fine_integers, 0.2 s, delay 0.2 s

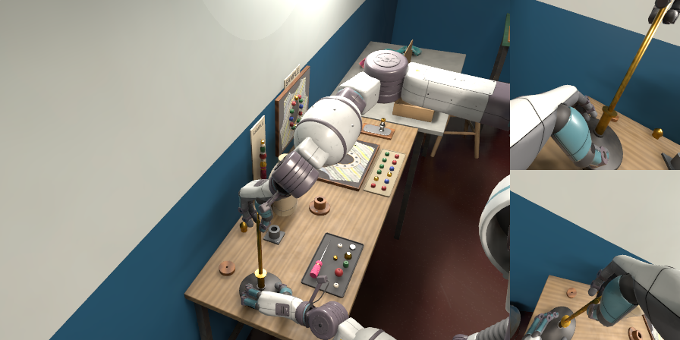R 647 249 1080, 0 -2 -100, 98 -20 1, 16, tips 21 39 153, 34 76 155, 9 76 155. L 628 258 815, 68 -50 -53, -66 -73 -15, 70, tips 24 -14 153, 30 -102 155, 8 -105 154. Base. Camera 127 926 1919, 48 -63 -61, -81 -59 -4
64725,24914,107968,24154,19812,-209,1631,2141,3939,15306,3384,7598,15467,931,7623,15454,62761,25776,81486,23647,-10226,13817,6986,2430,-1353,15287,2974,-10236,15485,756,-10523,15436,0,0,0

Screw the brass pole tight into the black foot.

64767,24969,107758,15686,27181,-248,1691,2151,3891,15325,3330,7664,15420,933,7643,15448,62777,25735,80923,23686,-10159,13659,6875,2117,-1305,15277,2972,-10259,15486,583,-10268,15446,-7,10,-1
